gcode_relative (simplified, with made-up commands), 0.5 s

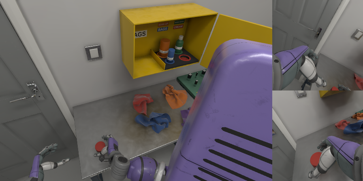R 474 151 57, 47 61 -64, 79 -61 -1, 85, tips 15 -3 124, 21 97 125, 4 97 125, -13 97 122. L 450 316 172, 43 -75 -50, -87 -50 0, 80, tips 15 1 125, 21 -94 125, 4 -94 125, -13 -95 122. Base. Camera 89 118 824, 65 -28 -70, -38 -92 2

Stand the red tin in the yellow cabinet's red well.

T1 G91 G1 X0.7 Y0.2 Z-7.5 A0.0 B0.0 C0.0 S78.2
T1 M100 (thumb) 0.0 6.0 0.0
T1 M100 (index) 0.1 -5.1 -0.4
T1 M100 (middle) 0.0 -6.2 0.0
T1 M100 (ring) 0.0 -4.2 0.0
T2 G91 G1 X0.0 Y0.0 Z0.0 A0.0 B0.0 C0.0 S80.6
